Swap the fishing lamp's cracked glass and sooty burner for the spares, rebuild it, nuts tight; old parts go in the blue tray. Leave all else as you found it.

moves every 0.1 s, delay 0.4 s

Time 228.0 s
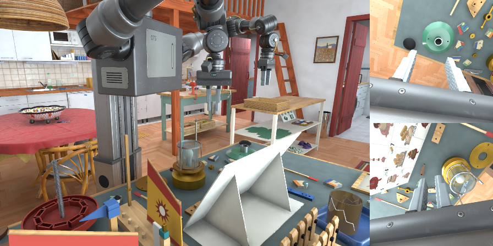C514 R524540438500600500403500523015e503447380 L606528551500600500437500423052e562448593

hold
hold
hold
R497500499
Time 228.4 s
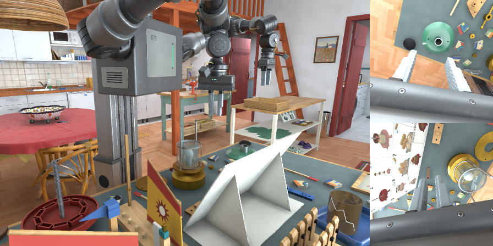C514 R525543436499600500407499536015e503449379 L606528551500600500437500423052e562448593

hold
hold
hold
hold
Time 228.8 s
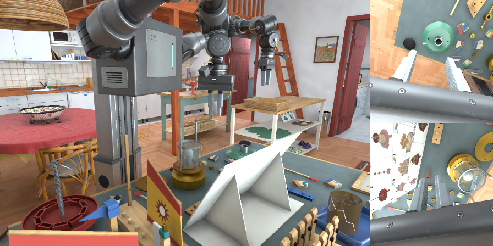C514 R525543437499600500406500535015e503449379 L606528551500600500437500423052e562448593

B500500499
B498500494
B496500483
B492500469
R496501497500501499500 L496499495 B489500455
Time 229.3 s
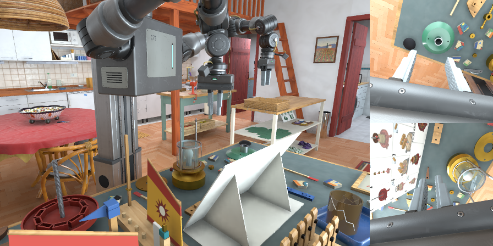C514 R524543437500600500406500535015e503449379 L606528551500600500437500423052e562448593

B486501445
R497501495 B485501436
L500500494 B483501429
B481501424
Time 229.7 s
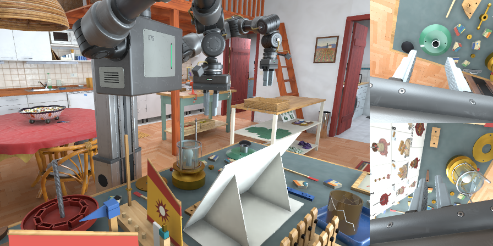C514 R519543434499600500409500541015e497449377 L607528543500600500432500426052e564448589

B480502420
B480502418
R496500500500500500500 B480502421
B481501426
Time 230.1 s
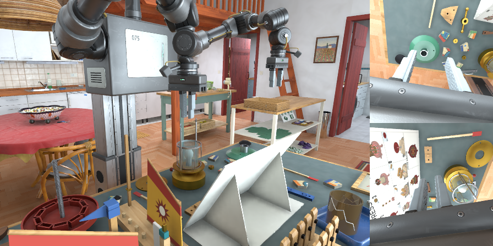C514 R499542424500600500418500558015e469450372 L606527514500600500420500440052e575447566

B482501432
L503503500 B484501435
L513508498500500500500 B486501443
R519504498 B490501459
